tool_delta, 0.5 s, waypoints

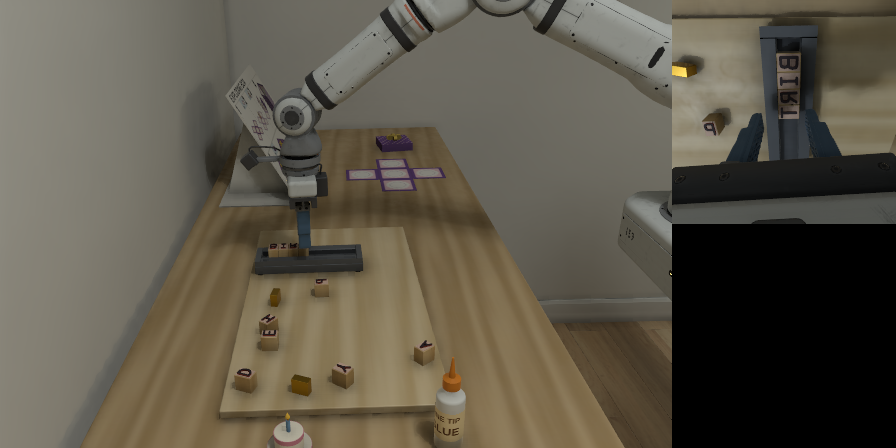R -69 462 1010, 0 100 0, -10 0 100, 44. Base. Camera 543, -1 40 92, 100 2 0

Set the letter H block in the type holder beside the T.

R521438477500500417500 B500500500
